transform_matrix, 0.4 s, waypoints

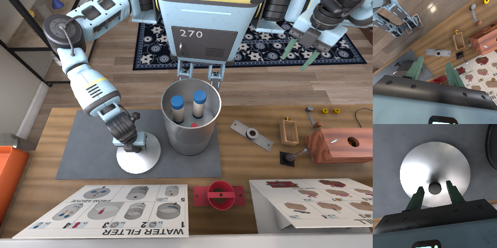R 548 -225 56, 1 -1 -100, -14 99 -1, 56. L 295 295 366, 0 0 -100, 61 79 0, 56. Base. Camera 754 14 750, -45 -6 -89, -13 99 0
right matrix: -0.990 -0.143 0.011 0.548 -0.143 0.990 -0.011 -0.225 -0.009 -0.012 -1.000 0.056; gripper: 0.056
left matrix: -0.791 0.612 -0.003 0.295 0.612 0.791 -0.001 0.295 0.002 -0.003 -1.000 0.366; gripper: 0.056
base: 0.000 0.000 0.000

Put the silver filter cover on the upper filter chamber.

right matrix: -0.990 -0.143 0.010 0.548 -0.143 0.990 -0.011 -0.225 -0.009 -0.012 -1.000 0.047
